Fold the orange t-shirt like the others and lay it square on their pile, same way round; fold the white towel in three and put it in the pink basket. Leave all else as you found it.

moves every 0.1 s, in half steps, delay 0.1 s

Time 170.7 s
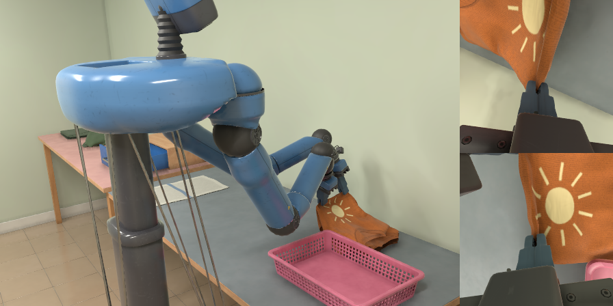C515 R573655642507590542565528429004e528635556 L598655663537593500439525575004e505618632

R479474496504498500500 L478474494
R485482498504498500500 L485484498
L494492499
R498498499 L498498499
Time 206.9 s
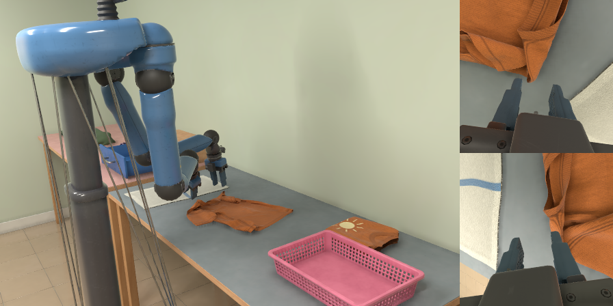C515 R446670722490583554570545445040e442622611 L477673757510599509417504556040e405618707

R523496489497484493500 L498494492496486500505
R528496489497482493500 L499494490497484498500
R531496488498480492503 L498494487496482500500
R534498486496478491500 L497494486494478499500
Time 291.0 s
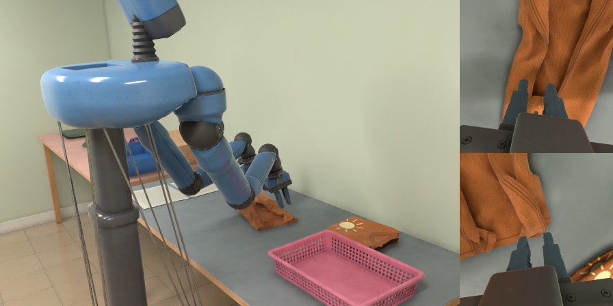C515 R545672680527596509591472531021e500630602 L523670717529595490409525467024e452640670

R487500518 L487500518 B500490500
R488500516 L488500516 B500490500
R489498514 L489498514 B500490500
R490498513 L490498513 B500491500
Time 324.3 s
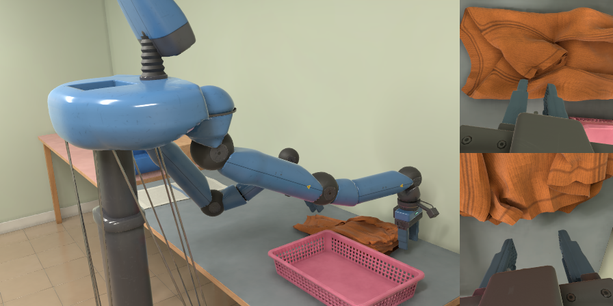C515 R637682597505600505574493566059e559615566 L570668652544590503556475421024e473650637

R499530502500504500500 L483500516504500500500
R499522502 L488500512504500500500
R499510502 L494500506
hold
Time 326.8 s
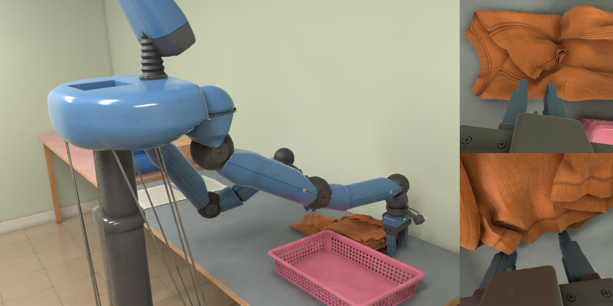C515 R630688605505600504577493564059e554620570 L567668655543590506556478420024e472651638

R493498507
R492498509
R492500509
R493500507
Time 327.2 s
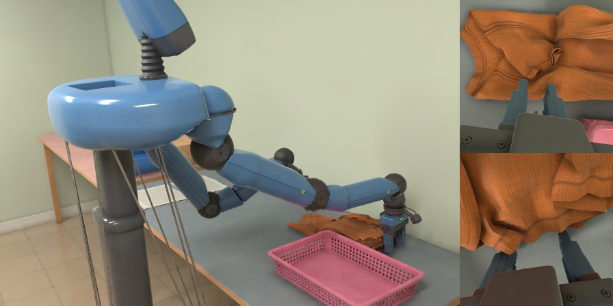C515 R628688607505600504577493564059e553621571 L567668655543590506556478420024e472651638

R494500506
hold
hold
hold
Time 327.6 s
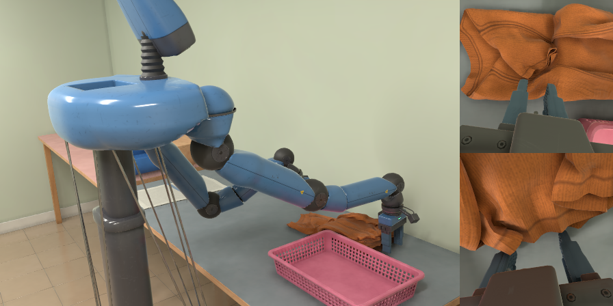C515 R628688608505600504577493564059e553622571 L567668655543590506556478420024e472651638

R502496497 L497500501
R504492493 L495500504
R505486491 L491500506503500499500
R507484493 L491500506504502500503
R508480491 L490502508
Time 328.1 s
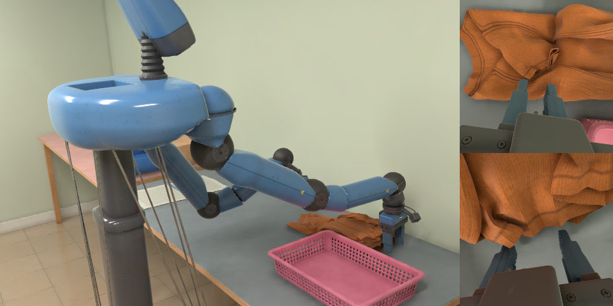C515 R628687607505600504577493564059e553622571 L566668656544590506556479420024e471651638

R505476491501500498496 L489502510503502502500
R502468497501494498500 L485502512504504500500
R499462502500488496493 L484502514504504500504
R496450510500484496500 L484502514504504500500
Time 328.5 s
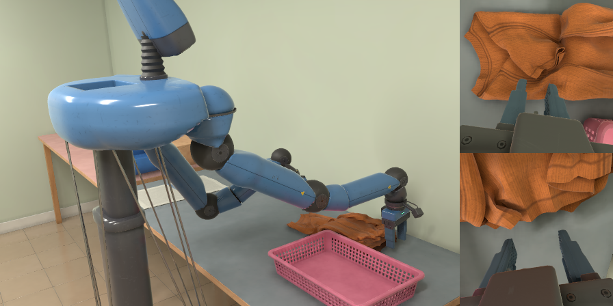C515 R630680606506600505574492566058e553623569 L563669659543590508554482418028e469653638

R492444516500480496497 L483502516506504501500
R490440524501478494500 L483504516506504501500
R487446529501476494497 L482504515506504501500
R485460533501472494500 L482502515507504500500
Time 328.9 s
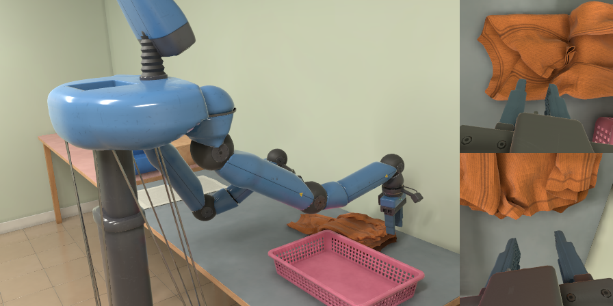C515 R628668610510599507563488577047e551624571 L560669662543590511551486415028e466654639

R484474534501470494500 L483502516507504500503
R480484544500468493500 L486504515508504502500
R478488552498466492496 L487504513508506502500
R473490559498464492500 L487502511506506501500
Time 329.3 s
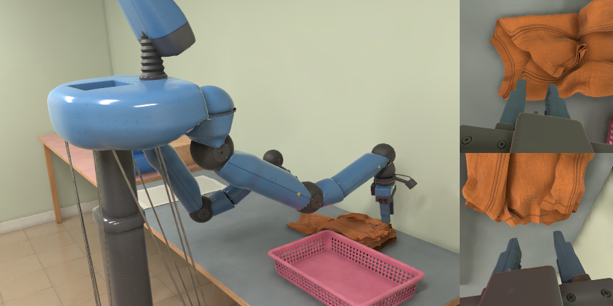C515 R624663619513599510543485589043e548625575 L557670665542589514549491413028e463655639

R470488564498464492500 L488502509507504500500
R465490568499464490500 L490502508507504500500
R463490571499464490496 L493502507506504501500
R462494573498464492500 L495500504506504501500
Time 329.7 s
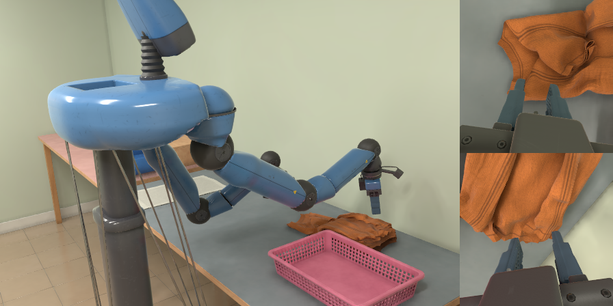C515 R618661631516598512519485597043e545625580 L554671667543589517546495411031e461656638

R462494573500466493500 L496502502506504501503
R463496569500466493500 L499502502504504500500
R462498566498466492497 L500502500504502500500
R461500563498468492500
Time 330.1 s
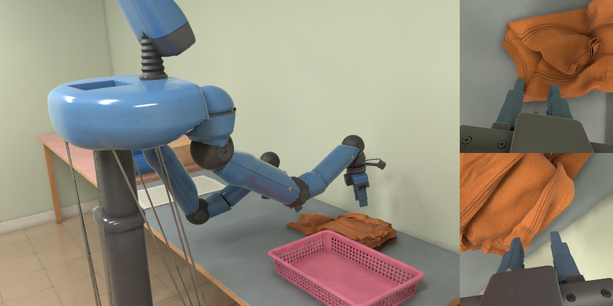C515 R609660649519597516488486598036e539624589 L554671668543588519543499410034e461657638

R463502560497470493500 L498500499
R462506559497472493500
R461508560497474493500 L500502500
R460514558497474493500
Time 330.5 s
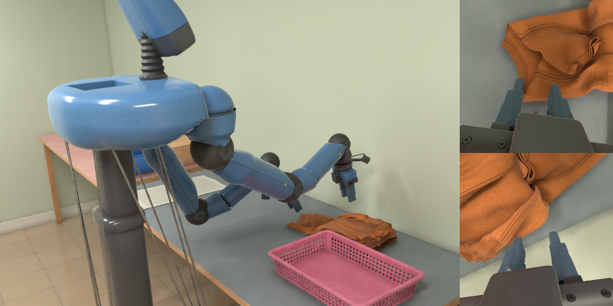C515 R600661662520596518466490593036e535622595 L554671668542588520543500410034e460657638

R460516558497474493500
R458518557497474493500 L498500499
R459516555497474493500
R462518547496474495500 L500500500
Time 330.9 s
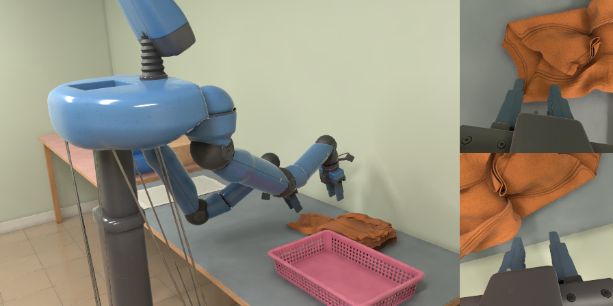C515 R593664673521596519450494586036e532620600 L554672668542588520543500410034e460657638

R465518542498478496500 L500500500
R468516537498484496500
R470516531498490496500 L500500500
R473514525499492497500
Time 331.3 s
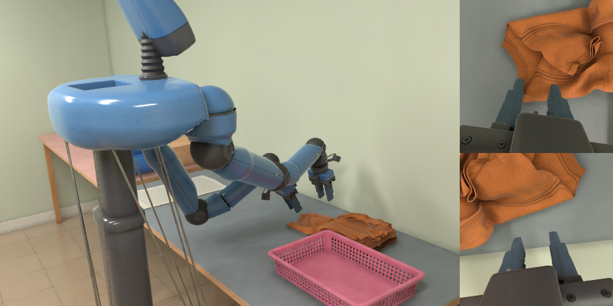C515 R584669684521596520435498576036e527615606 L554672668542588520543500410034e460657638

R478514521498494499500
R482512517498496499500
R486510515500496500500
R488508512500496500500
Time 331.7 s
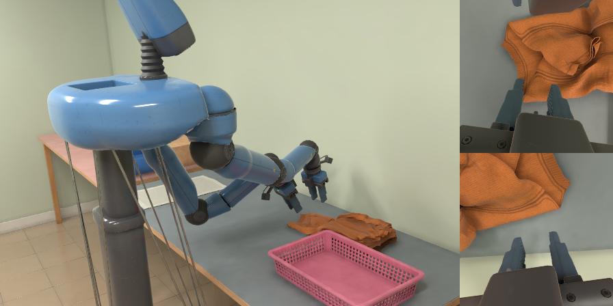C515 R579672688522596520432500574036e526612608 L554672668542588520543500410034e460657638

R490506508
R495504504 L498500499
hold
hold
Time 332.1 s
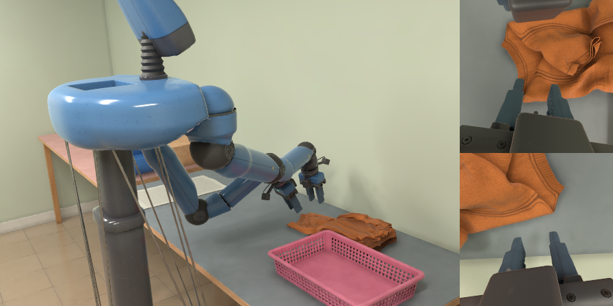C515 R578673690521596520431500573036e525611609 L554672668542588520543500410034e460657638

hold
R498504499 L500504500
R498514499e498518499 L500514500e500516500
R500526500e498530499 L500526500e502528501
R500526500e500530500 L500526500e502528501
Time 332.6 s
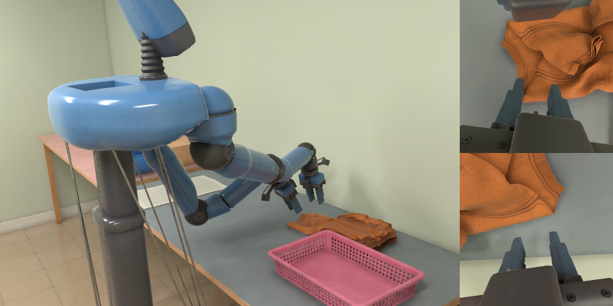C515 R578675690521596520431500573036e525615609 L553675668542588520543500410034e460660638

R502512501e500516500 Le500514500
L500502500
R498498499
hold
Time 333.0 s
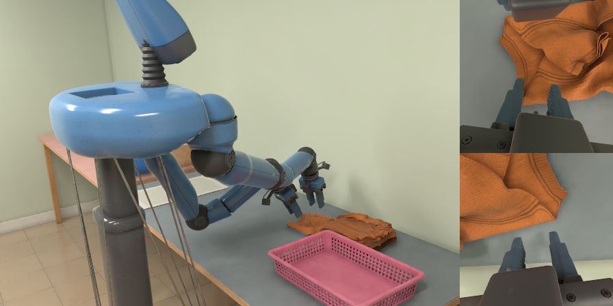C515 R578678690521596520431500573036e525616609 L554677668542588520543500410034e460662638

hold
R498512499 L501512498500504500500
R498524496501498498500 L501524498500506500500
R496532495 L500532500500508500500
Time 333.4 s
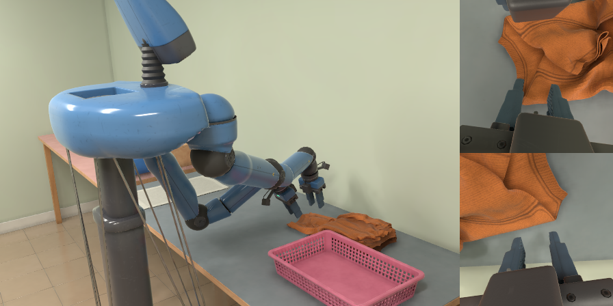C515 R578679690521596520431500573036e525617609 L554678668543588520542500409034e460662638

R496534495 L503534499500508500500
R496532495501500498500 L503532499498506499500
R498528496 L501528498500506500500
R499516497 L500516500500504500500
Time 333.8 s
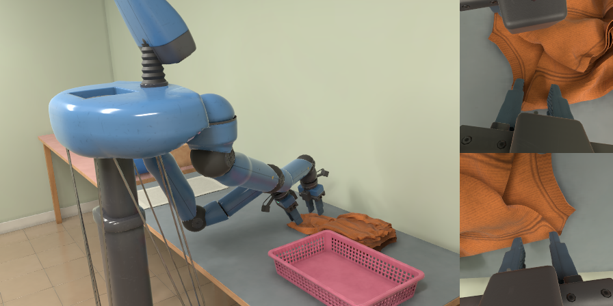C515 R577687688522595521431500572036e524620608 L554686668544588517536500407034e457663637

R500502500500500500497
R500498500500500500508 L498500499500500500497
hold
L500498500
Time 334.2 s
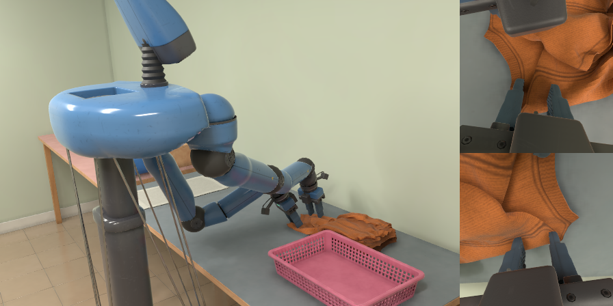C515 R577688688522595521431500572033e524620608 L554688668544588516535500406034e456663637

hold
hold
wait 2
R500500500 L500502500500500500503
R500504500 L502504501
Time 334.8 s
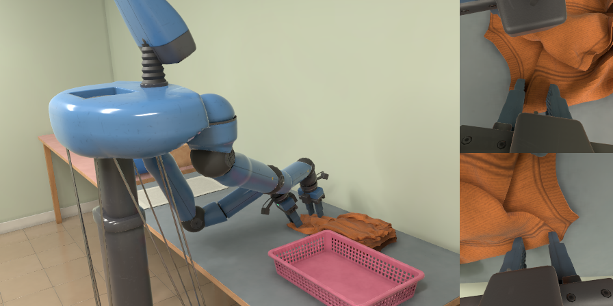C515 R577688688522595521431500572034e524620608 L554688668544588516535500406031e456663637

L502506501
R500502500 L504504500
R500504500 L503504499
L502506501500500500497
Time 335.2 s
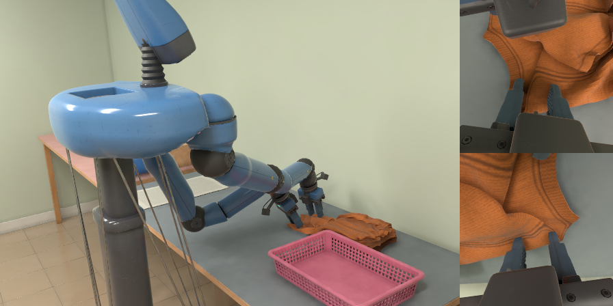C515 R577689688523595521431500572034e524619608 L555688668544588516535500406034e457663637

R502504501
R502506501
L502506501500500500509
hold
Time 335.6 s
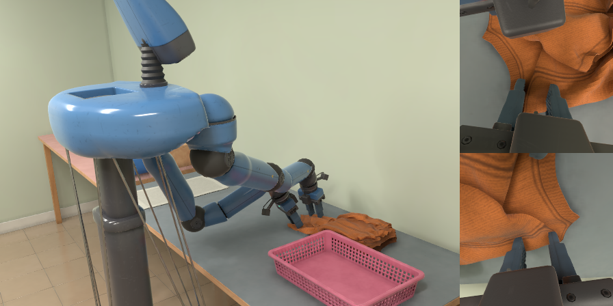C515 R577689689523595521431500572034e524618608 L555688668544588516535499406032e457663638

R502506501500500500494 L502508501500500500497
R503508499 L503508499
R504508498500500500490 L501508498502500501490
R504506498500500500490 L504508498501500503490
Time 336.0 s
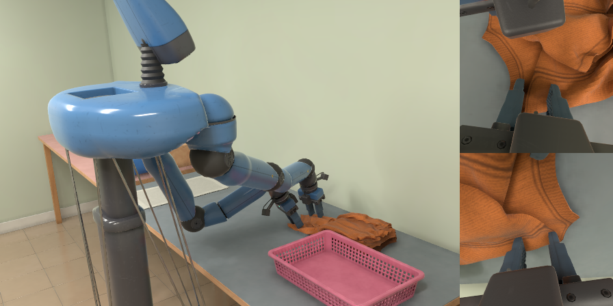C515 R577689689523595521431500572034e525618608 L555688668545588516535499406024e457663637

R504508498500500500490 L503508499501500503496
R504508498 L501508498
R505508496 L501510498500500500495
R505510496500500500490 L504510498
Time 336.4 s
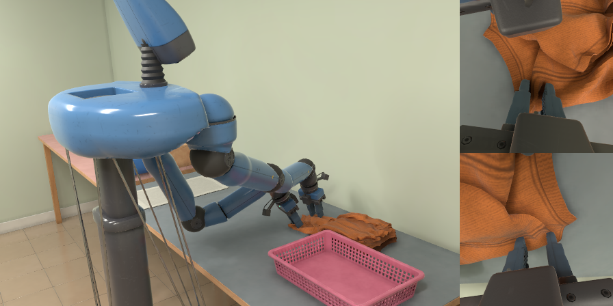C515 R578689688523595522431500572024e525619608 L555688667545588516535500406015e457663637

R502510497500500500490 L501510498499500502495
R502508497499500502491 L502510497
R505510496499500502493 L502510497501500503494
R506510494499500502495 L503510495501500503495
